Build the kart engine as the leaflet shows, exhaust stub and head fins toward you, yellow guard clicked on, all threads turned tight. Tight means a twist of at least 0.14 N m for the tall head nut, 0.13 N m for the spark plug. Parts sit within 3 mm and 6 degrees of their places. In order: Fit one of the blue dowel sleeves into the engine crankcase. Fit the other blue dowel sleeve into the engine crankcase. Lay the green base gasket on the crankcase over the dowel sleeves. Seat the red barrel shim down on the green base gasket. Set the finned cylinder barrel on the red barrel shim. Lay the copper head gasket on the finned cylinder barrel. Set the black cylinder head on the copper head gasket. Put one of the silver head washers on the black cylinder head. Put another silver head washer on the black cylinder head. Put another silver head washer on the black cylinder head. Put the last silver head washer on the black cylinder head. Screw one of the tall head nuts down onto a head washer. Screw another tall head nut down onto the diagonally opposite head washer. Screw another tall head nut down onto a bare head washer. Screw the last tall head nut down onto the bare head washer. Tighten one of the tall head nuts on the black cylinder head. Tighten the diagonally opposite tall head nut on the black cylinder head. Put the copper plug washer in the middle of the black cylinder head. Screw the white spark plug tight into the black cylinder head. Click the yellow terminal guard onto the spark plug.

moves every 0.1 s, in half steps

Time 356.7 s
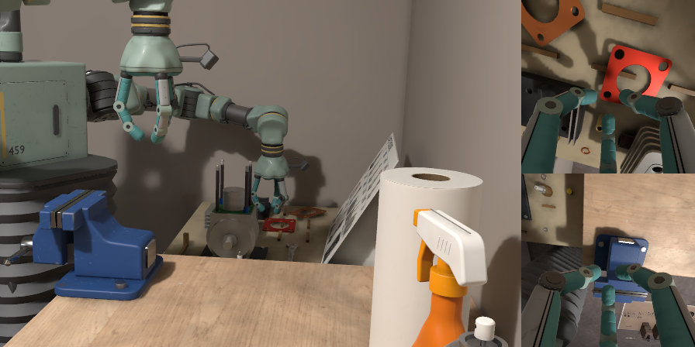C512 R457536496500600500452500412022t500481646i516510647m484510646e394486465 L511611668501599512561509422033t500524647i521488647m479488647e449543695

hold
hold
L496508501
L496520501
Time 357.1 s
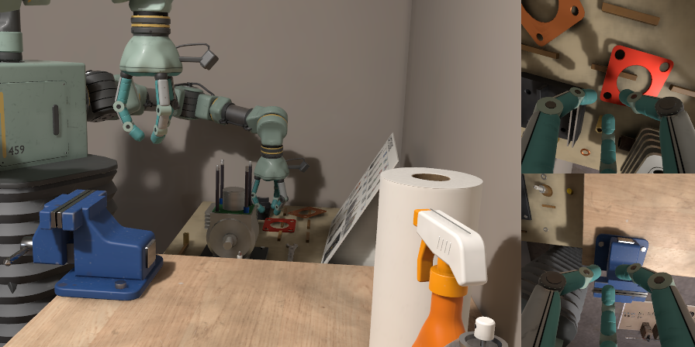C512 R457536496500600500452500412022t500481646i516510647m484510646e394486465 L511612668501599512562509422033t500524647i521488647m479488647e449543695

L496528501
L496528499e511490495
L496522499e511488495
L496518499e511486495
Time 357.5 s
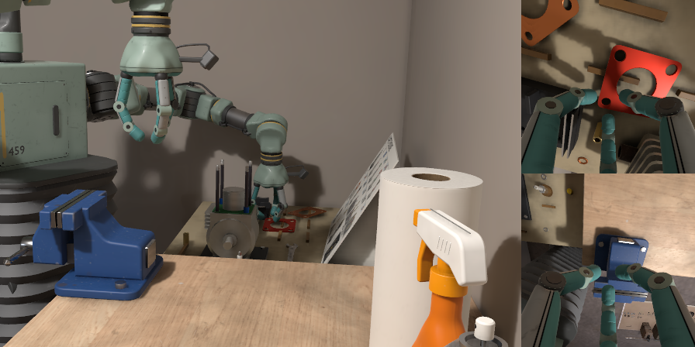C512 R457536496500600500452500412022t500481646i516510647m484510646e394486465 L510617668501599512561509422033t500524647i521488647m479488647e449542695

hold
hold
hold
hold
Lt500495500i496502500m504502500
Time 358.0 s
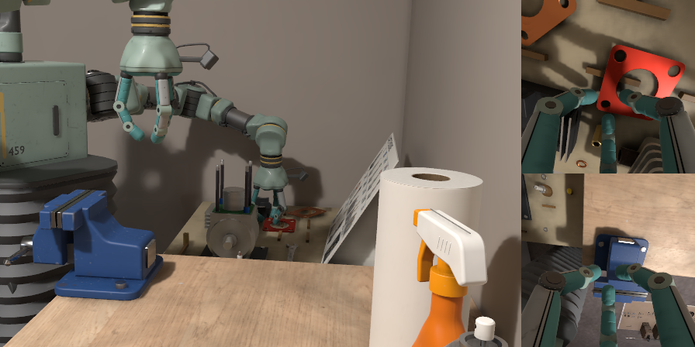C512 R457536496500600500452500412022t500481646i516510647m484510646e394486465 L510618668501599512561509422033t500524647i521488647m479488647e450541695

Lm505503500
Lt500495500i496502500m505503500
Lt500495500i496502500m505503500
Lt500495500i496502500m505503500
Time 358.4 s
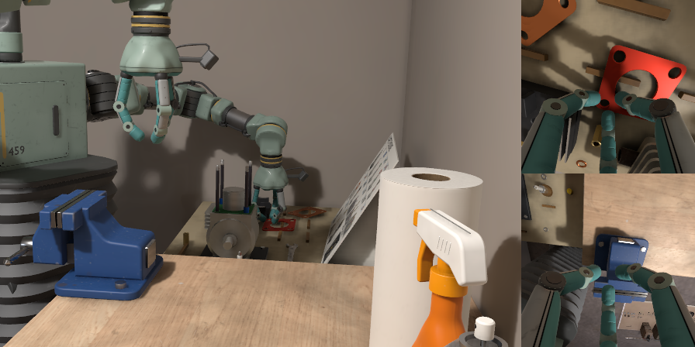C512 R457536496500600500452500412022t500481646i516510647m484510646e394486465 L510618668501599512561509422020t500517647i516490647m485491647e450541695

Lt500494500i496503500m505503500
Lt500497499i497502499m505502498
Lt500492496i489506494m512507493
Lt500488492i482511488m519511487
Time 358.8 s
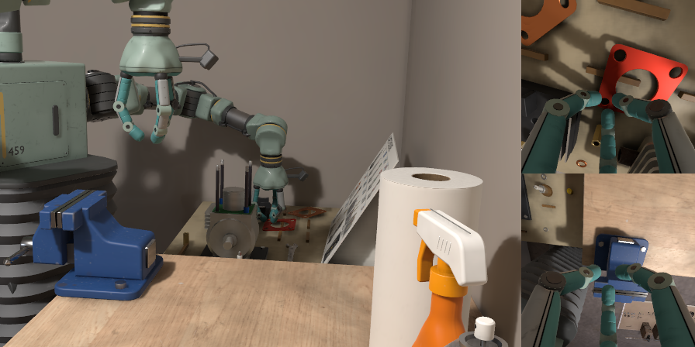C512 R457536496500600500452500412022t500481646i516510647m484510646e394486465 L510618668501599512561509422017t500514646i516491647m486492648e450541695

Lt500486492i479512487m521512486
Lt500488493i482510489m518511488
Lt500490495i485508491m515509490
hold
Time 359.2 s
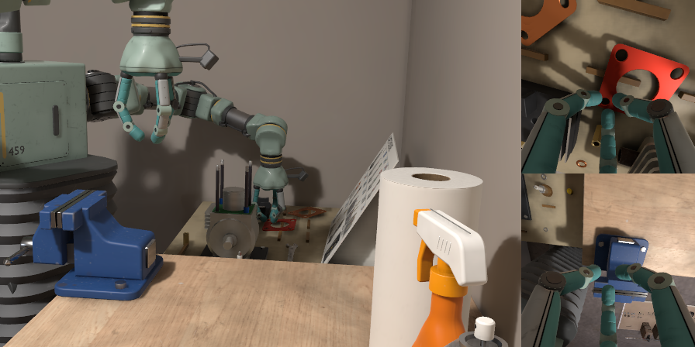C512 R457536496500600500452500412022t500481646i516510647m484510646e394486465 L510618668501599512562509422017t500515646i516492647m486492647e450541695

Lm515509491
hold
hold
L498484498
L498470498
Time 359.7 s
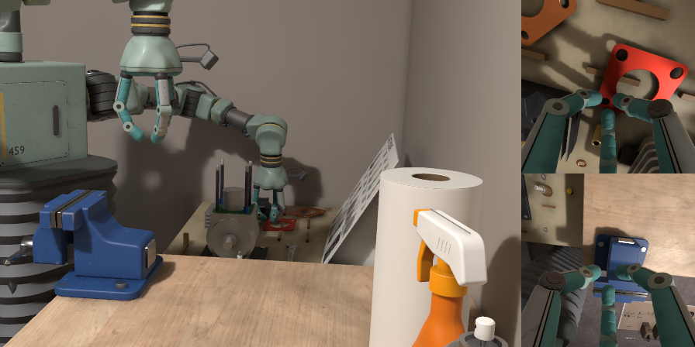C512 R457536496500600500452500412022t500481646i516510647m484510646e394486465 L510617668501599512561509422017t500515646i516492647m486492647e450541695

L497446495
L494428489498498500500
L483406469498496500500
L475390450496492501500
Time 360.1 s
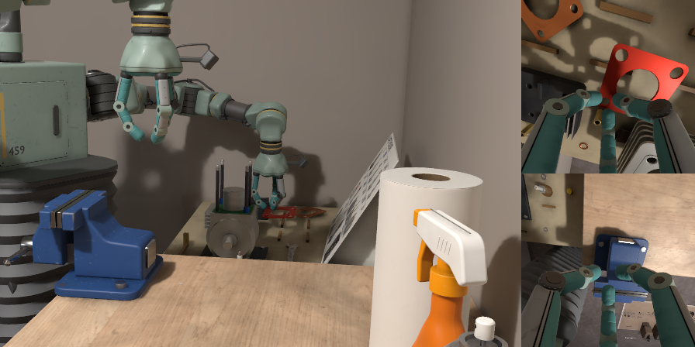C512 R457536496500600500452500412022t500481646i516510647m484510646e394486465 L509607666501599511562508422017t500515646i516492647m486492647e449540695

L467378432494492499500i484508491m516509490e507490496
L462374422492490500500t500487494i482509490m518510489e515492493
L462372418492490500500t500486493i480510488m520511487
L460372419492488502500t500485492i479511487m521512486
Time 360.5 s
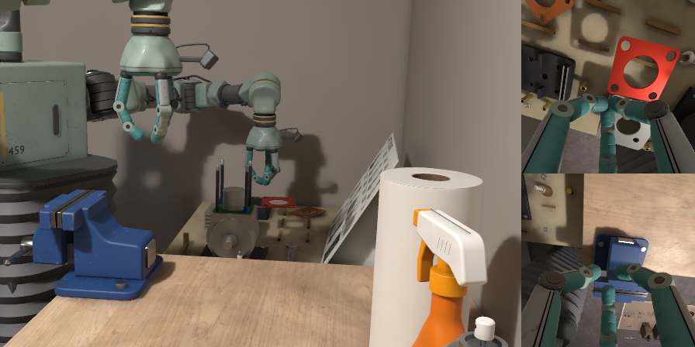C512 R457536495500600500452500412022t500481646i516510647m484510646e394486465 L504588654501600507566505425000t500508643i507497642m495497642e450539695

L459374415492488502500i488507493m512508492
L455380409492488502500t500492496
L451390400492488502500t500503504i503497505m497498505
L447400391494488501500i503498505
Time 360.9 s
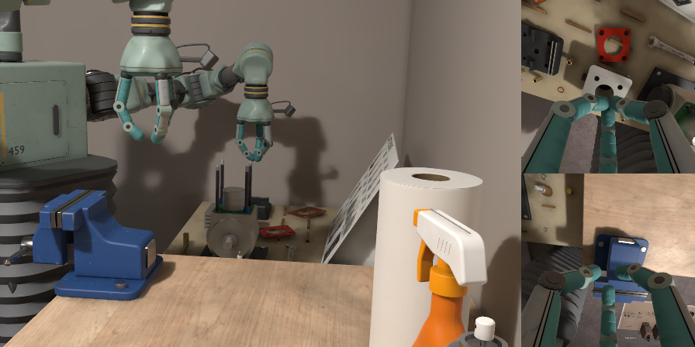C512 R457536496500600500452500412022t500481646i516510647m484510646e394486465 L498570639500600503571502430002t500509645i508496645m494496645e456535691

L443416381494488501500t500500502i501499503m499499503
L440432374496488501500t500497501i497501501m503502501
L451456396496490501500t500496500i495502500m504503500
L467474434t500495500i495502500
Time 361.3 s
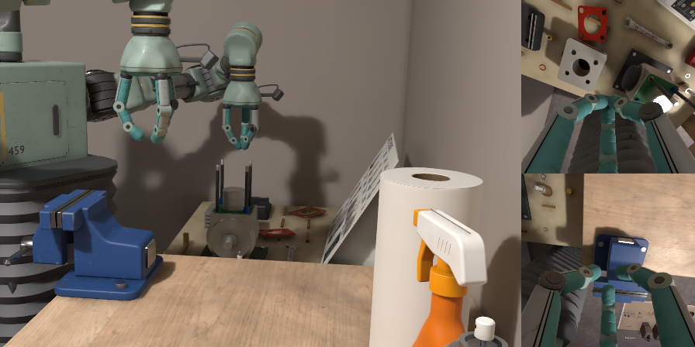C512 R457536495500600500452500412022t500481646i516510647m484510646e394486465 L490560621500600501575501434000t500508647i507496648m493496648e467528682

L483488471498496500500t500495498i494503497m506504497
Lt500495497i494504496m507504496
Lt500495497i494504496m508504496
Lm507504496
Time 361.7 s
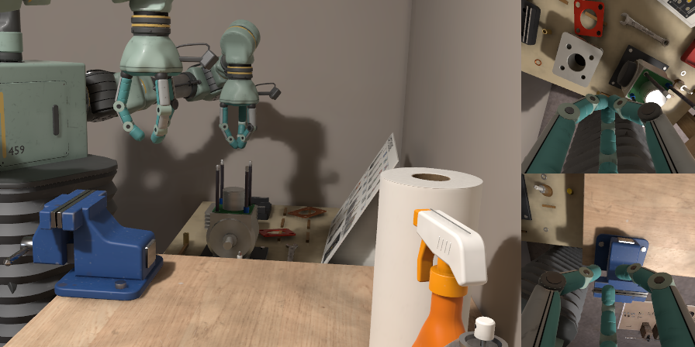C512 R457536496500600500452500412022t500481646i516510647m484510646e394486465 L489559619500600501576500435000t500507647i507496647m494496648e469527681

hold
L498498500t500495498
L506510509500510500500t500499499i498501498m502502498
L517528521500524500500t500509500i507496499m493496499
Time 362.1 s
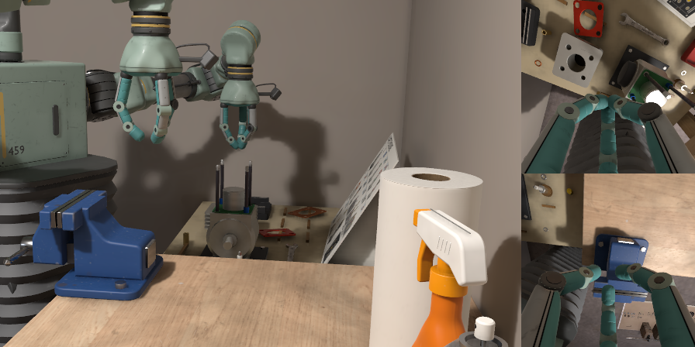C512 R457536495500600500452500412022t500481646i516510647m484510646e394486465 L489560620500600501575500433000t500508647i507496647m493496647e469527681

L533556538500544500500t500516499i513492499m486492499
L548578553500562500500t500515500i513492500m486492500
L560598567500578500500m490494500
L568610575500588498500
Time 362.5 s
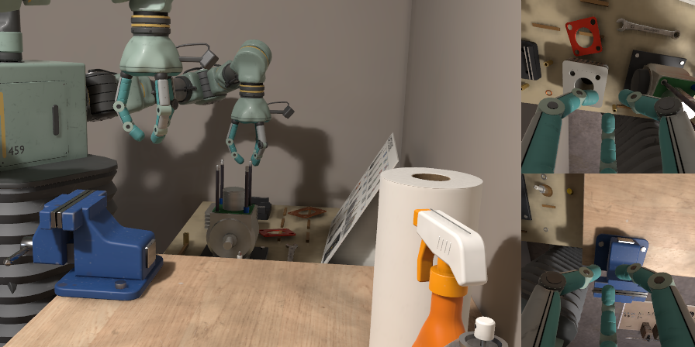C512 R457536496500600500452500412022t500481646i516510647m484510646e394486465 L497572628499600500549501413031t500524647i520488646m480489647e464531685

L571616579500592498500
L573618580500594498500
L573618580500596500500
L573618582500596498500
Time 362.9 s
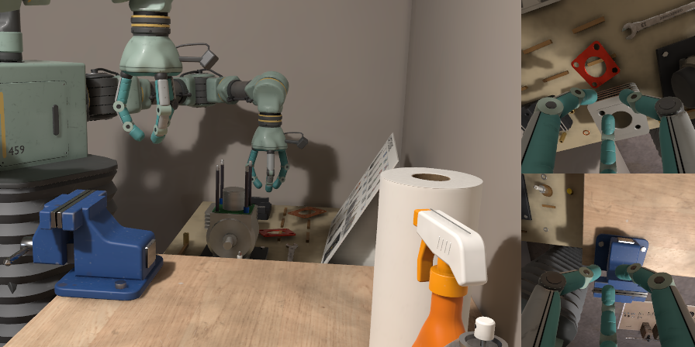C512 R457536496500600500452500412022t500481646i516510647m484510646e394486465 L509591640499600500501500400033t500524647i521488647m479488646e459534689

L568616577500592498500
L560612569500586498500
L544596550500574498500
L528576533502558498500
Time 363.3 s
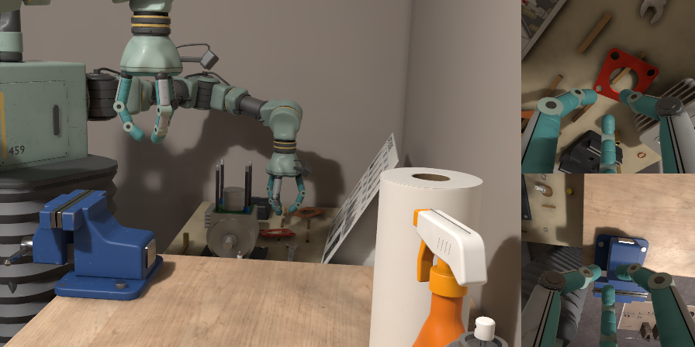C512 R457536496500600500452500412022t500481646i516510647m484510646e394486465 L518608650499600500457499410033t500524647i521488647m479488646e460535689

L514548515502538498500
L504524507
hold
hold
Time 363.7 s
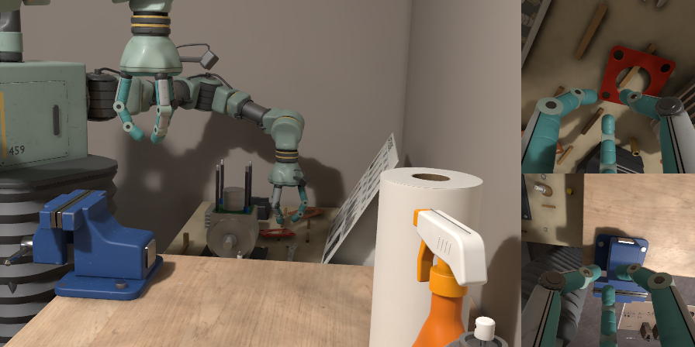C512 R457536495500600500452500412022t500481646i516510647m484510646e394486465 L520613652500600500447500415033t500524647i521488647m479488646e461535688

hold
L498496500493500497500
L496494501487500497500
L495494503481500496500
L495492503481500496500
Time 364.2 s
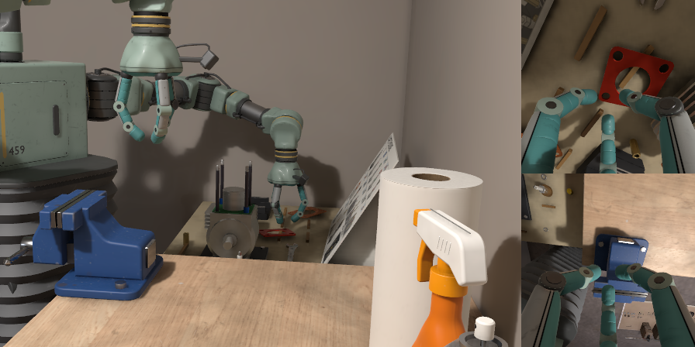C512 R457536495500600500452500412022t500481646i516510647m484510646e394486465 L520613652501600495446497416033t500524647i521488647m479488646e460535689

L497492503485500497500
hold
L498496500
hold
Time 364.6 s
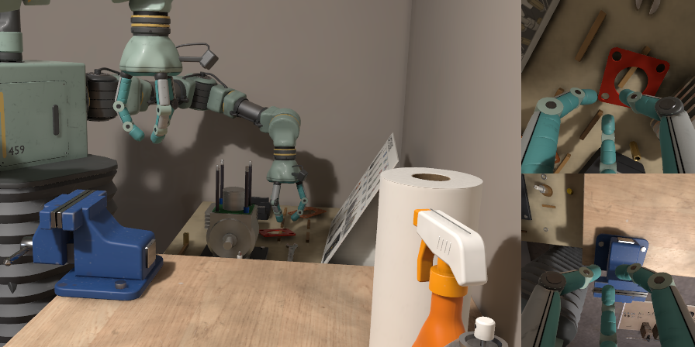C512 R457536496500600500452500412022t500481646i516510647m484510646e394486465 L519613652502599489446492416033t500524647i521488647m479488646e458535690

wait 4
L496496499
hold
hold
L496496501
hold
hold
L498510500
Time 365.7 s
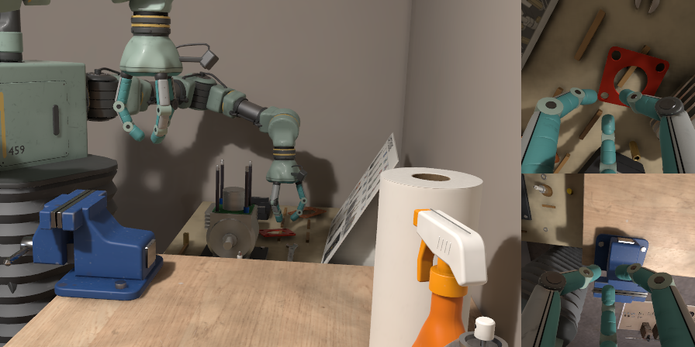C512 R457536496500600500452500412022t500481646i516510647m484510646e394486465 L519613652502599489446492416033t500524647i521488647m479488646e457535691

L498520500
L498530500
L498530500
L498526500
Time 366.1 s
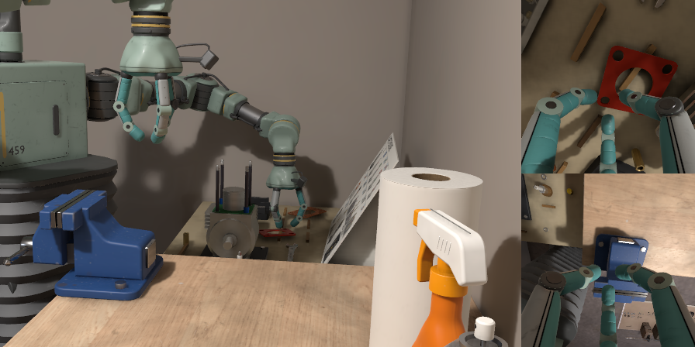C512 R457536496500600500452500412022t500481646i516510647m484510646e394486465 L519617653502599489446492416033t500524647i521488647m479488646e458535690

L496520499
hold
hold
hold
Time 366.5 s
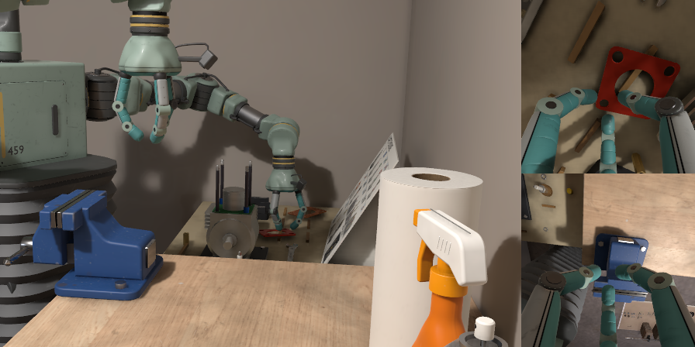C512 R457536495500600500452500412022t500481646i516510647m484510646e394486465 L519619652503599488446491416032t500523646i521488647m479488646e459535689

L498506502t500502501
Lt500503501
hold
L498502502t500500501i498501499m502501499
L497496505t500495499i491505497m508505497
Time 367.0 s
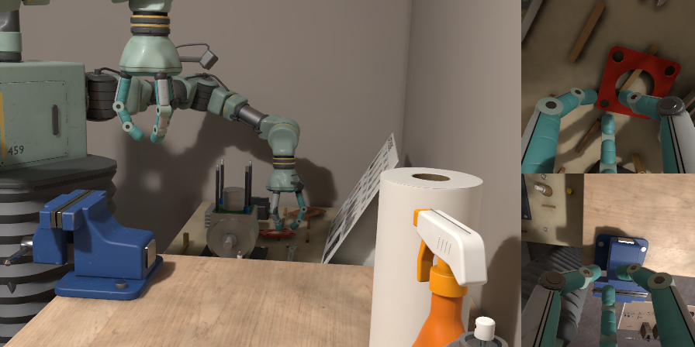C512 R457536495500600500452500412022t500481646i516510647m484510646e394486465 L519619652502599488446491416032t500523646i521488646m479488646e459535689

L497492507t500489496i484509493m515509493
Lt500485493i482511490m518511490
Lt500488495i487508492m514508493
L496498499t500508504i512493506m489494506
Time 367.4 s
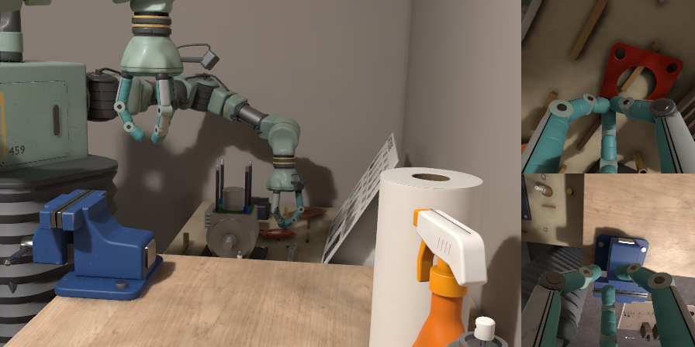C512 R458536496500600500452500412022t500481646i516510647m484510646e394486465 L519618653502599489446492416000t500510641i506498639m494498639e458535690

L496502499t500511506
L498506498
L498506498i505497502
hold
